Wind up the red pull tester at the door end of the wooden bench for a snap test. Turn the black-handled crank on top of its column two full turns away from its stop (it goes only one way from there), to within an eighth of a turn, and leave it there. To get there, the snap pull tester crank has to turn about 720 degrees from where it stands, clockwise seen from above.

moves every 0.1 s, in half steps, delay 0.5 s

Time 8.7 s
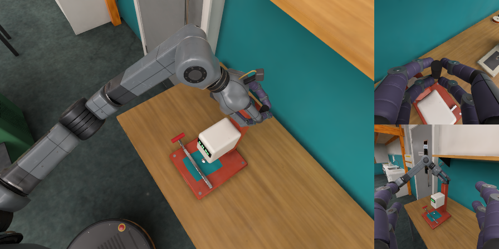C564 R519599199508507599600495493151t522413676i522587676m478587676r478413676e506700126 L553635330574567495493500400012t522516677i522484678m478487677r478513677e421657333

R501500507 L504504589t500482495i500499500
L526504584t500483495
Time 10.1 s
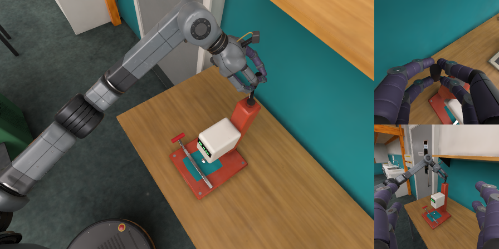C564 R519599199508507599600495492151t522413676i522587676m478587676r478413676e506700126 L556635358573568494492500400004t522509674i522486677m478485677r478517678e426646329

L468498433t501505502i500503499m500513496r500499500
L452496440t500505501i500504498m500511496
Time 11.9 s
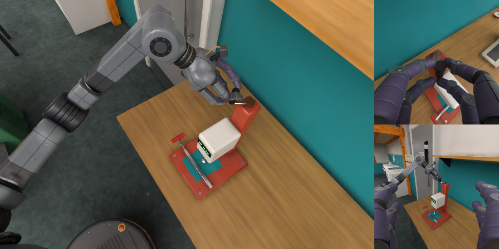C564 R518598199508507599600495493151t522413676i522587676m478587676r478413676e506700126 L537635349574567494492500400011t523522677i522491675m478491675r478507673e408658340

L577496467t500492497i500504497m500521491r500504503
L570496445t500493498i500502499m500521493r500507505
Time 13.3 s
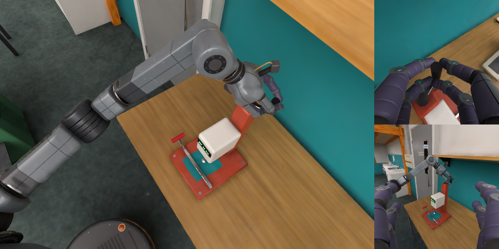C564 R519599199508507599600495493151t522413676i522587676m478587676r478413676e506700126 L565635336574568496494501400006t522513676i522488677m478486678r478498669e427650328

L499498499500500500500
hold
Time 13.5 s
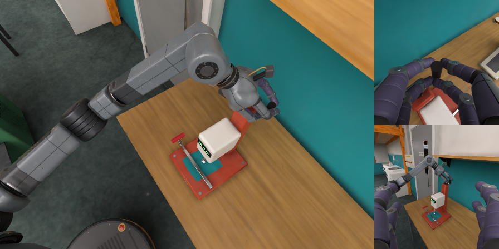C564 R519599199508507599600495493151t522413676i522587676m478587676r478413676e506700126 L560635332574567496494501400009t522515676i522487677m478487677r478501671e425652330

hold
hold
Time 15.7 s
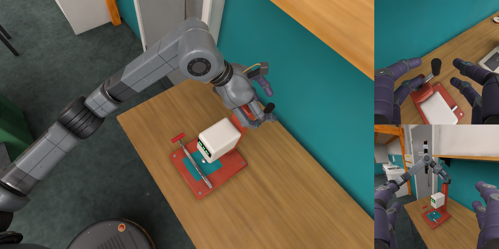C564 R519599199508507599600495493151t522413676i522587676m478587676r478413676e506700126 L555631332574567496494500400069t522545676i522457676m478456676r478543676e423652331

L415466542
L432476536
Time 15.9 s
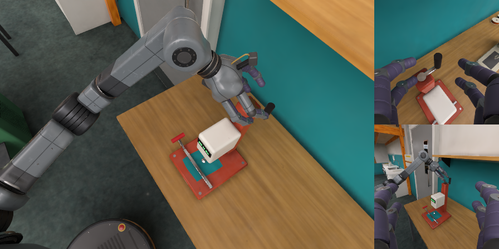C564 R519599199508507599600495493151t522413676i522587676m478587676r478413676e506700126 L547625334574567496494501400084t522552676i522449676m478448676r478551676e419651334

L457486522
L482494510499500501500
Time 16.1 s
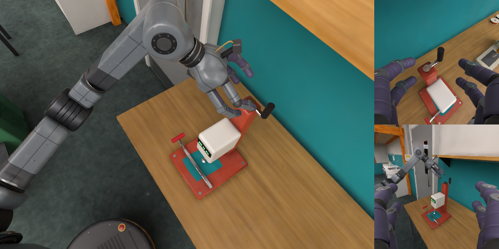C564 R519599199508507599600495493151t522413676i522587676m478587676r478413676e506700126 L538620337574567496494501400085t522552676i522448676m478447676r478552676e414650337

R503500500 L496498501
hold
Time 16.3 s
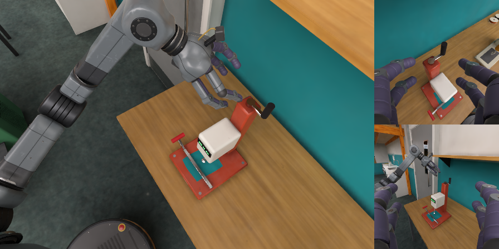C564 R519599199508507599600495493151t522413676i522587676m478587676r478413676e506700126 L529616342574567496494501400085t522552676i522448676m478447676r478552676e409649340

hold
hold
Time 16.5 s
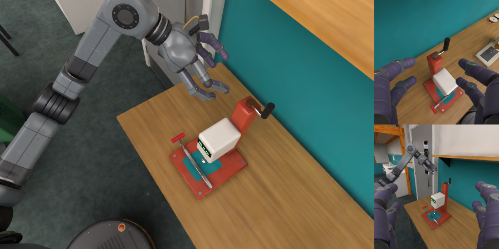C564 R518599199508507599600495493151t522413676i522587676m478587676r478413676e506700126 L521614345574567496494501400085t522552676i522448676m478447676r478552676e404649342

hold
hold
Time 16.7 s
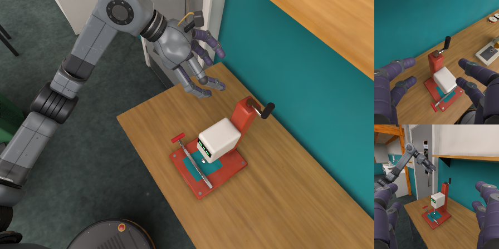C564 R519599199508507599600495493151t522413676i522587676m478587676r478413676e506700126 L520613346574567495493500400085t522552676i522448676m478447676r478552676e402649342

hold
hold
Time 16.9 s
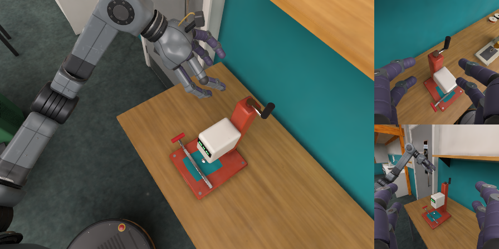C564 R519599199508507599600495493151t522413676i522587676m478587676r478413676e506700126 L520613346574567495493500400085t522552676i522448676m478447676r478552676e402649342

hold
hold
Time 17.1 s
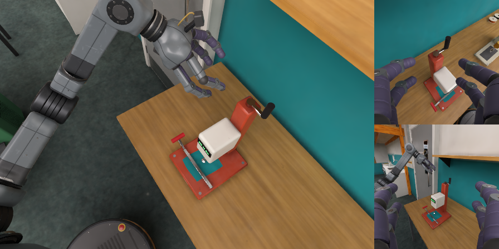C564 R519599199508507599600495493151t522413676i522587676m478587676r478413676e506700126 L520613346574567495494500400085t522552676i522448676m478447676r478552676e402649342

hold
hold
hold
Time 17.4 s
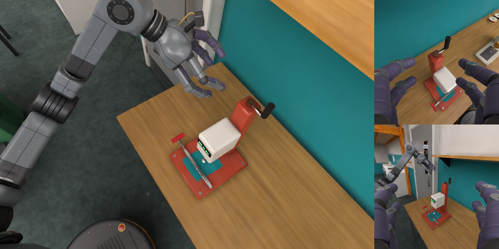C564 R519599199508507599600495493151t522413676i522587676m478587676r478413676e506700126 L520613346574567495494500400085t522552676i522448676m478447676r478552676e402649342

hold
hold
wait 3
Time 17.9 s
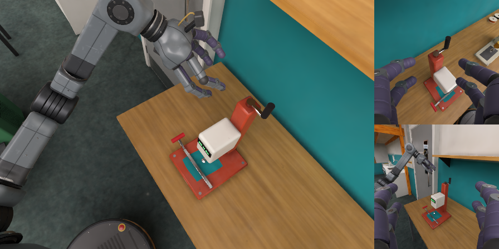C564 R519599199508507599600495493151t522413676i522587676m478587676r478413676e506700126 L520613346574567495494500400085t522552676i522448676m478447676r478552676e402649342

hold
hold
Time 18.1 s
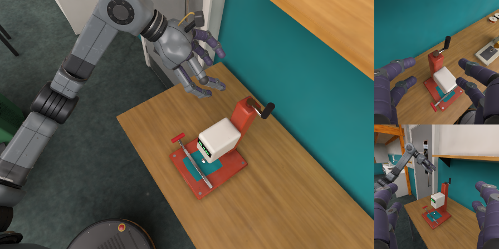C564 R519599199508507599600495493151t522413676i522587676m478587676r478413676e506700126 L520613346574567495494500400085t522552676i522448676m478447676r478552676e402649342

hold
hold
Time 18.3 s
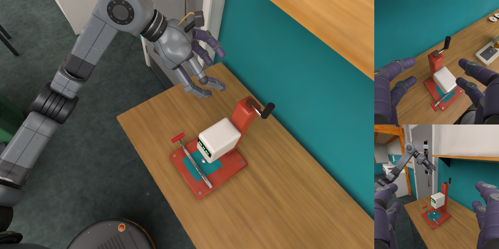C564 R519599199508507599600495493151t522413676i522587676m478587676r478413676e506700126 L520613346574567495494500400085t522552676i522448676m478447676r478552676e402649342

done
